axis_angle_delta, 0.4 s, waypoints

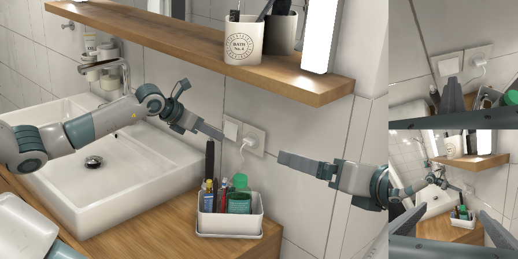R 688 -285 1190, 30 91 -29, 87 -39 -31, 128. L 891 159 1008, 78 -25 -57, -23 -97 10, 0. Camera 37 -663 1603, 61 66 -44, 74 -67 2

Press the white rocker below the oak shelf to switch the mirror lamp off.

right position: 0.0 0.0 0.0; rotation: -0.61 -0.78 -0.15 0.1
left position: 2.2 -0.4 -1.1; gripper: 0.0
